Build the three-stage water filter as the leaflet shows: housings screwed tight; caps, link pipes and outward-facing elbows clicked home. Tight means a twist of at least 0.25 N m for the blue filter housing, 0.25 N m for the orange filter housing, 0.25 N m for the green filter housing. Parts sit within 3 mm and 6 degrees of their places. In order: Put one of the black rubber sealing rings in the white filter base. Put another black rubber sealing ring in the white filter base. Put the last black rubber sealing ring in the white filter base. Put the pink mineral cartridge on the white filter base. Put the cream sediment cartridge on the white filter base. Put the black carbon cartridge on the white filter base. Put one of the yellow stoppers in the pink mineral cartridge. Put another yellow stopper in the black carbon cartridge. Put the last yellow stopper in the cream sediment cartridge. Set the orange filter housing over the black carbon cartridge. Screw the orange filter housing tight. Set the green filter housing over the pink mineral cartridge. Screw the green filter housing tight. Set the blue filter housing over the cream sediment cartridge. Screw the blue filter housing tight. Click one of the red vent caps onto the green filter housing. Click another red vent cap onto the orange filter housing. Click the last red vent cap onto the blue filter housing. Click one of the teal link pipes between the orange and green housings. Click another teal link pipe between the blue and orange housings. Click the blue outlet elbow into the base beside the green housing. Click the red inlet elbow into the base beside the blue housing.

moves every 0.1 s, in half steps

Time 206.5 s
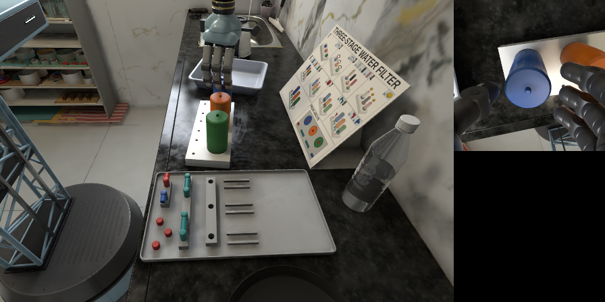C544 R495593431501600499484500401070t500452676i530543678m500546678r470544678e414445460

R500500500500400500500
R501498498500400500500
R503498497500398500500
R503498500498396499500
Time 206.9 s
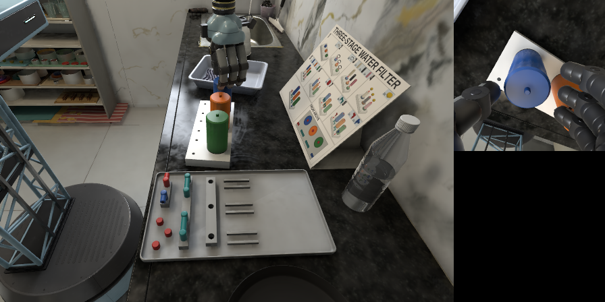C544 R496593431501600500552499415068t500453676i530543678m500545678r470544678e417439449

R502500501498394499500e512480451
R500500500500394500500
R500500500499394502500
R501498498499392502500
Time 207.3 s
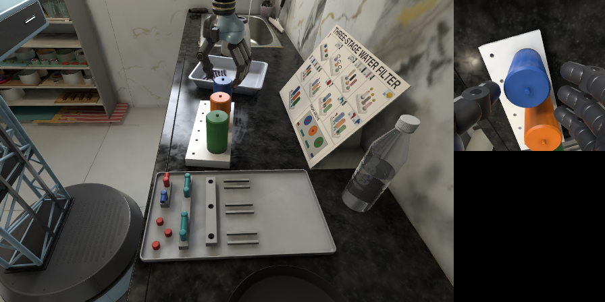C544 R496593431501600500593499464068t500453676i530543678m500545678r470544678e420435438

R502500501500390500500
R502500501500390500500
R500500500500390500500e514490449
R499498502500388500500
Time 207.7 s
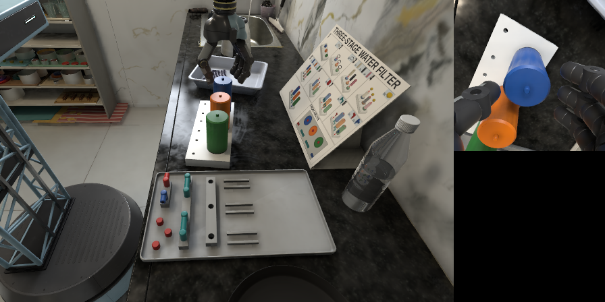C544 R496593431501600501588499548068t500453676i530543678m500545678r470544678e423433427

R499500502500384500500
R500500500499384502500
R500500500499384502500
R497500503500384500500
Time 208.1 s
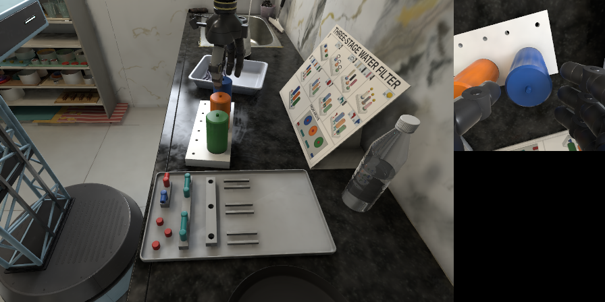C544 R496593432499600500525500597068t500453676i530543678m500545678r470544678e426432416

R499500502500384500500e512500448
R498500499500384500500
R497500500500384500500
R497500500500384500500
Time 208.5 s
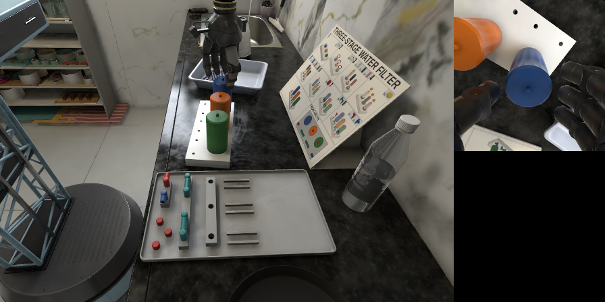C544 R495593432499600500446500584068t500453676i530544678m500545678r470544678e429432405

R497500497500384500500e514506449
R498500499500386500500
R498502499499388502500
R498508499499398502500
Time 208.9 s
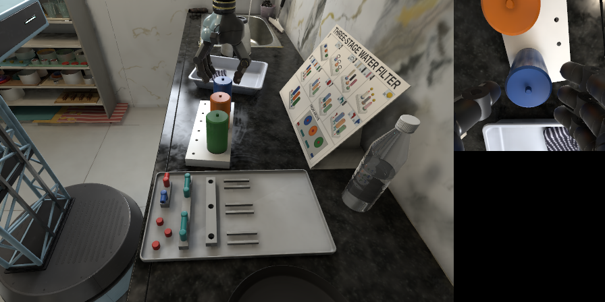C544 R495593432499600499402500519068t500453676i530544678m500545678r470544678e432434395

R498514499500410500500
R498520499500432500500
R498520499500454500500
R500512500500478500500
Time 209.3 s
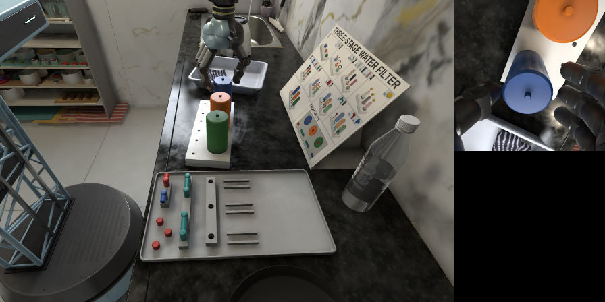C544 R495596431500600499405499469068t500453676i530544678m500545678r470544678e435438388

R500504500500492500500
hold
hold
Rt500502500i500499500m500499500r500499500
Rt500505500i500495501m500495500r500495500
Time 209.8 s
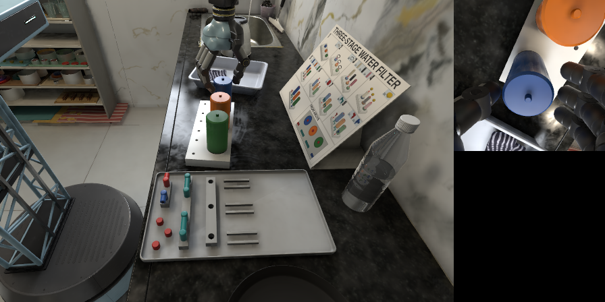C544 R495596431500600499406499466067t500454676i530543678m500544678r470544678e436438388

Rt500505500
Rt500505500i500495500m500495500r500495500
Rt500505500i500495500m500495500r500495500
Rt500501500i500494500m500495500r500495500
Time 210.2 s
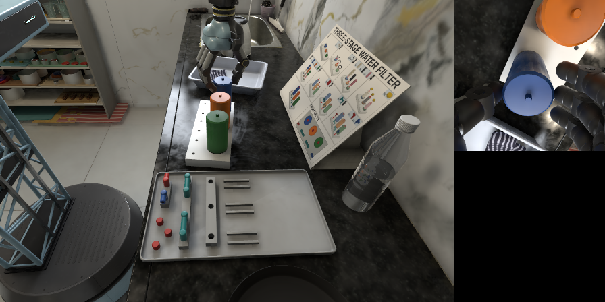C544 R495596431500600499406499466058t500458676i530538678m500539678r470538678e436438388

Ri500495500m500495500r500495500
Ri500495500m500499500r500495500
Ri500494500r500495500
Rr500495500
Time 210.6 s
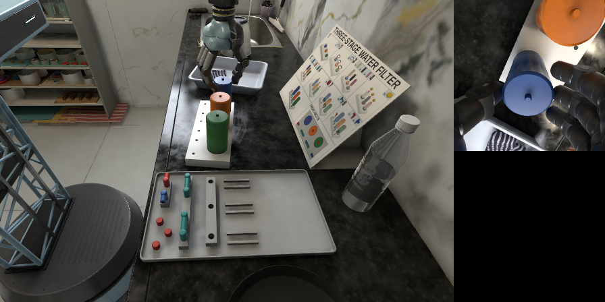C544 R495596431500600499406499466057t500458676i530531678m500538678r470532678e436438388

Ri500495500r500495500
Ri500495500r500495500
Ri500495500r500495500
Ri500495500r500495500
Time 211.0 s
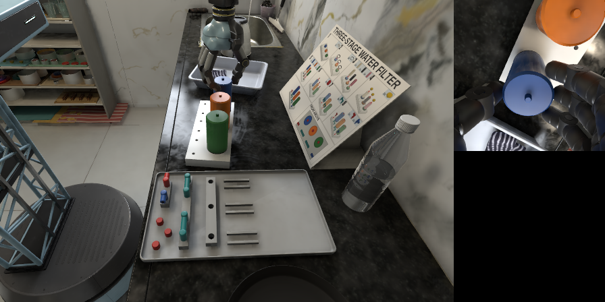C544 R495596431500600499406499466057t500458676i530525678m500538678r470527678e436438388

Ri500495500r500495500
Ri500494500r500495500
Ri500500499r500495500
Rt500503499i500498499m500498499r500499499
Rt500509498i500495498m500495499r500497499
Rt500515497i500492498m500493499r500495498
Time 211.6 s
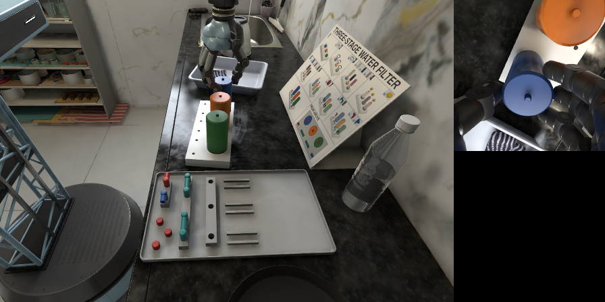C544 R495597431500600499406499466055t500458676i530523678m500537678r470522678e436438388

R500500500500502500500t500516497i500491498m500492499r500493498
R500500500500514500500r500493498
R500500500501530498500i500491497m500492498
R500500500501554498500
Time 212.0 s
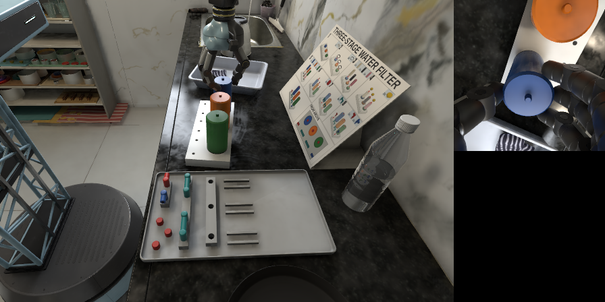C544 R495597431500600499402500479054t500459676i530522678m500536678r470522678e435438389

R502500501500574500500e491490539
R503500503500594500500
R503500503501604498500
R504500501501610498500
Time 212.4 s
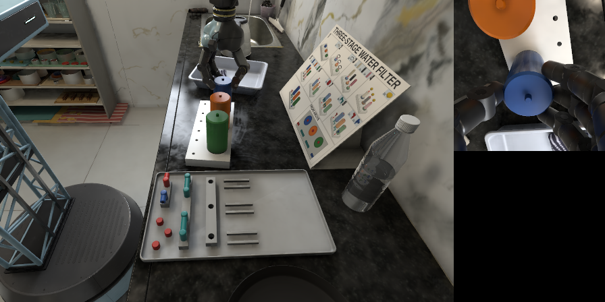C544 R495597432499600500410499544054t500459676i530522678m500537678r470522678e434436397

R504502501500612500500e488494558
R504502501500612500500
R504500501500612500500
R506500499501612498500
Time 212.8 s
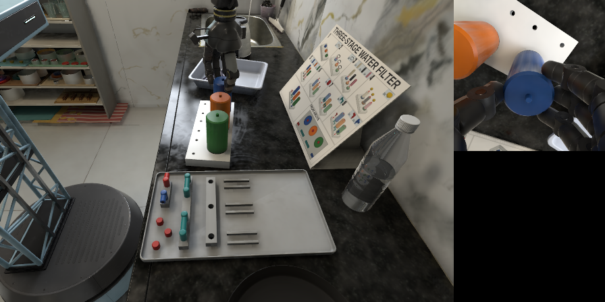C544 R495597432499600500467499595054t500460676i530522678m500537678r470522678e431435408

R506500499501612498500
R506500499501612498500e484500560
R506500499500612500500
R506500499500612500500
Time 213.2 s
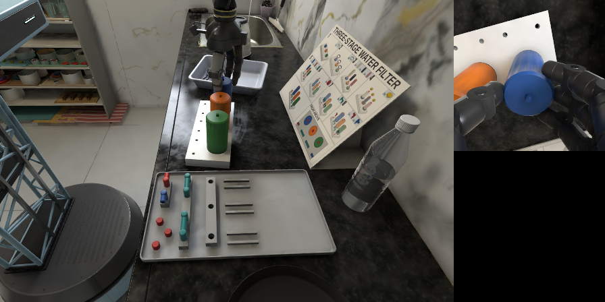C544 R496597432499600501535499594054t500460676i530522678m500537678r470521678e428434419

R506500499500612500500
R504500498501612498500
R504500498500612497500
R504500498498612499500
